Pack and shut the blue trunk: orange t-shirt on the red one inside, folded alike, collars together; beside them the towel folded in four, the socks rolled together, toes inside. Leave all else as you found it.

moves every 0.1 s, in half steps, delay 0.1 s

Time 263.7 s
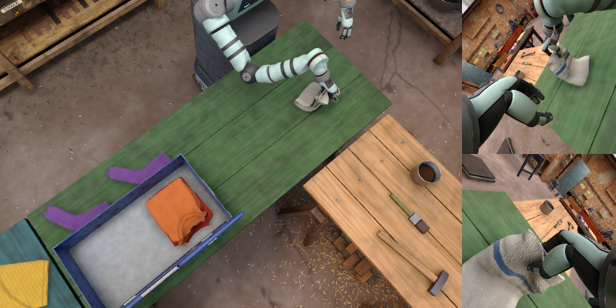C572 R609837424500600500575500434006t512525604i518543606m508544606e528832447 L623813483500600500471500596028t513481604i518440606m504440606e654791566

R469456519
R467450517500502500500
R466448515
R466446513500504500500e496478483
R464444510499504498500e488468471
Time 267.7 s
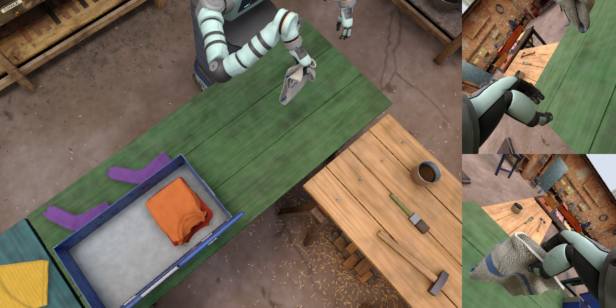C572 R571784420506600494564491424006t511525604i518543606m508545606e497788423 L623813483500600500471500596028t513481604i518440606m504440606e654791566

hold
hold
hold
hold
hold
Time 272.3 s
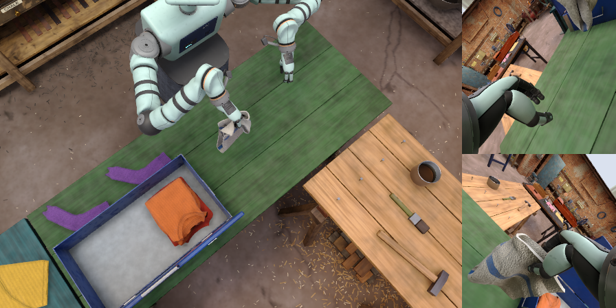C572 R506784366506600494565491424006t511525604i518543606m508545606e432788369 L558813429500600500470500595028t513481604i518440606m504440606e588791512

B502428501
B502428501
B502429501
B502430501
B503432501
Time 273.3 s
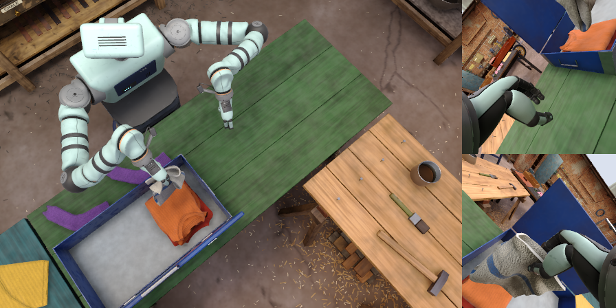C572 R448784317506600494565492425006t511525604i518543606m508545606e374788319 L499813380500600500469500595028t513481604i518440606m504440606e529791464

B502450501
B501454501
B501458501
B501464500
B501469500
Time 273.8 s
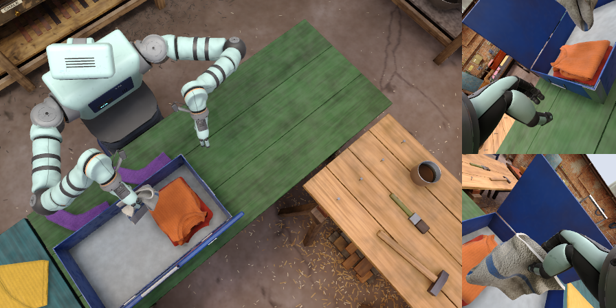C572 R428784299506600494566492425006t511525604i518543606m508545606e354788302 L478813363500600500469500595028t513481604i518440606m504440606e508791447

B501474500
B501479501
B500485500
B500490500
hold
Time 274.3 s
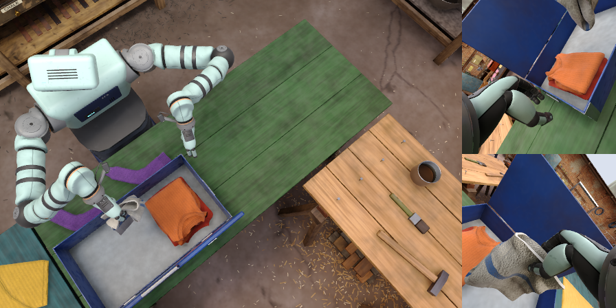C572 R417785291506600494566492425006t511525604i518543606m508545606e344788293 L468813354500600500469500595028t513481604i518440606m504440606e498791438

hold
hold
hold
hold
hold
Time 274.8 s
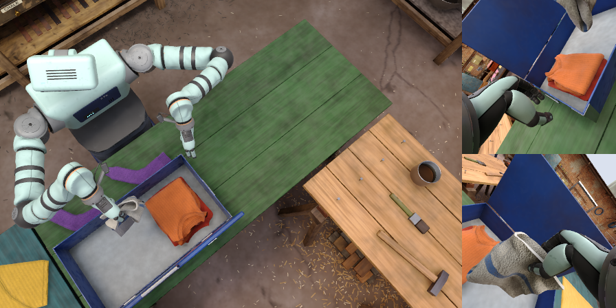C572 R417784291506600494566491425006t511525604i518543606m508545606e343788292 L468813354500600500469500595028t513481604i518440606m504440606e497791437

hold
hold
hold
hold
hold
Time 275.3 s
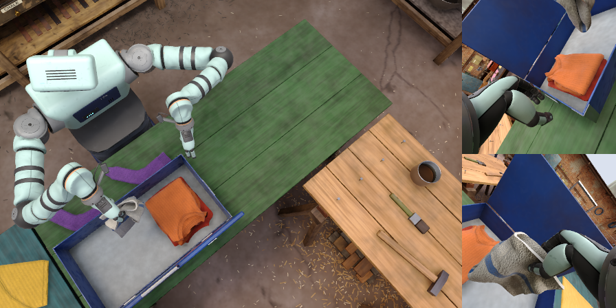C572 R417784290506600494566491425006t511525604i518543606m508545606e343788292 L468813354500600500469500595028t513481604i518440606m504440606e497791437

hold
hold
hold
hold
hold
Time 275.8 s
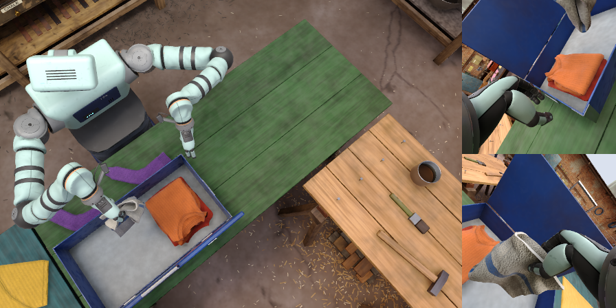C572 R417784290506600494566491425006t511525604i518543606m508545606e343788292 L468813354500600500469500595028t513481604i518440606m504440606e497791437

hold
hold
hold
hold
hold
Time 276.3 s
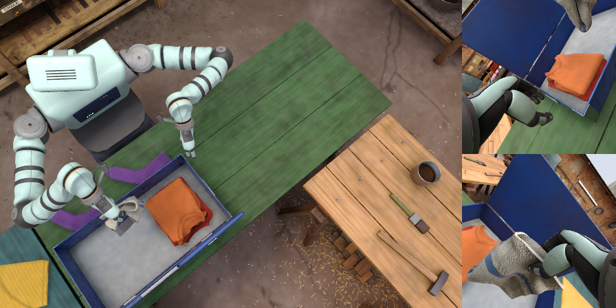C572 R417784290506600494566491425006t511525604i518543606m508545606e343788292 L468813354500600500469500595028t513481604i518440606m504440606e497791437

hold
hold
hold
hold
hold
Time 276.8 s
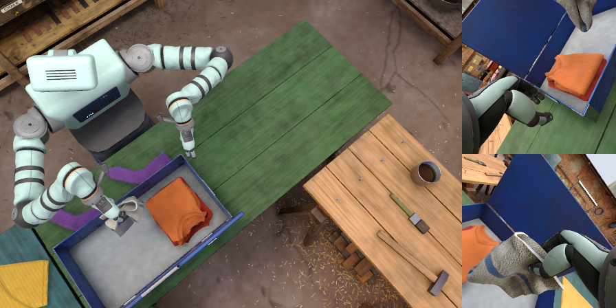C572 R417784290506600494566491425006t511525604i518543606m508545606e343788292 L468813354500600500469500595028t513481604i518440606m504440606e497791437

hold
hold
hold
hold
hold
hold
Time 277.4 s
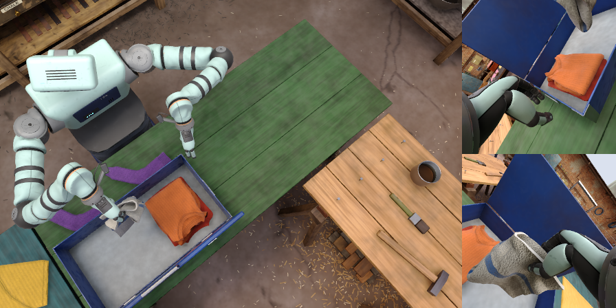C572 R417784290506600494566491425006t511525604i518543606m508545606e343788292 L468813354500600500469500595028t513481604i518440606m504440606e497791437

hold
R490508503
R481520503500500500500
R478526502501500502500
R478528502
R478530502501502502500
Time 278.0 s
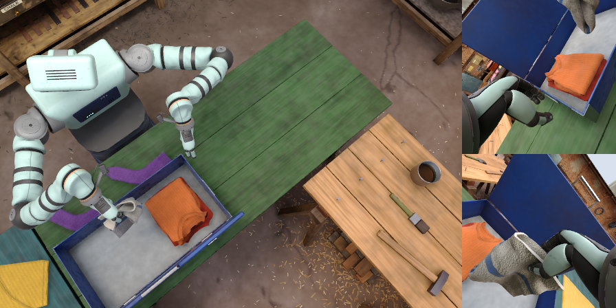C572 R414789291505600494566492425006t511525604i518543606m508545606e339790292 L468813354500600500469500595028t513481604i518440606m504440606e497791437

R478534502e483534499
R478538502
R478540502501500502500
R480542501
R483544501503502503500
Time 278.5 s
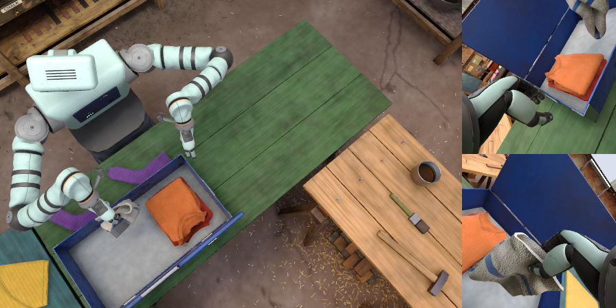C572 R409799291504600495565493424006t511525604i518543606m508545606e333798291 L468813354500600500469500595028t513481604i518440606m504440606e497791437

R486546502504502502500e488544505
R486550502504500502500e490552506
R487552500503500503500e488548507
R490550501503500503500e491546511
R491548502504500505500e492544512
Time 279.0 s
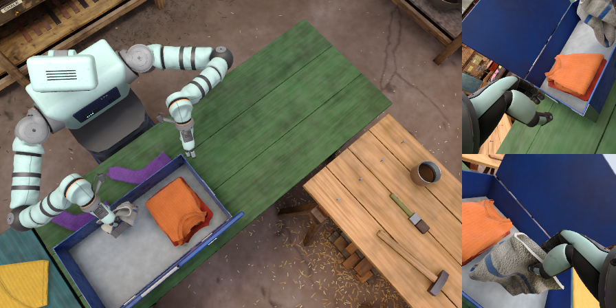C572 R405814291502600498565497424006t511525604i518543606m508545606e327810292 L468813354500600500469500595028t513481604i518440606m504440606e497791437

R494546502e495542512
R500542497503500503500e501540510
R506538492505500503500e508536509
R511534485505500503500e513534510
R515530480503500503500
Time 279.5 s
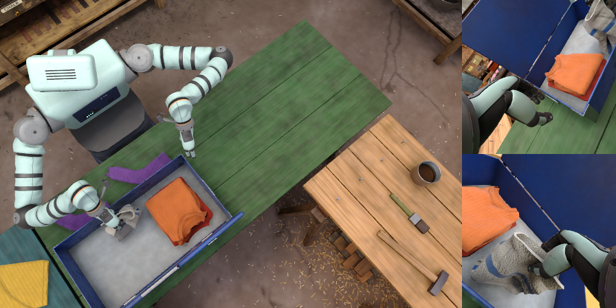C572 R404827290499600502565502424006t511525604i518543606m508545606e326820295 L467813354500600500469500595028t513481604i518440606m504440606e497791437

R518526477503500503500
R519522476503500503500
R518520477
R516516479501500502500t505532486
R508508488
